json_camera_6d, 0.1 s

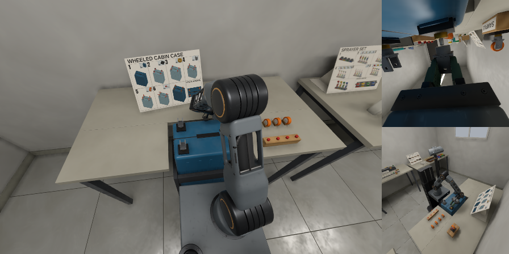R 206 -67 692, 93 22 31, -2 -78 62, 24. Base. Head -5 52. Camera 609, 0 -62 -79
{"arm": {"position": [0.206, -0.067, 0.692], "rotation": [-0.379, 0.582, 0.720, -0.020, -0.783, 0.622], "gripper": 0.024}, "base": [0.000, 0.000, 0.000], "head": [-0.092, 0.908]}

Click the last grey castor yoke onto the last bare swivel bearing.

{"arm": {"position": [0.207, -0.061, 0.701], "rotation": [-0.380, 0.581, 0.720, -0.021, -0.783, 0.622], "gripper": 0.000}, "base": [0.000, 0.000, -0.001], "head": [-0.094, 0.908]}
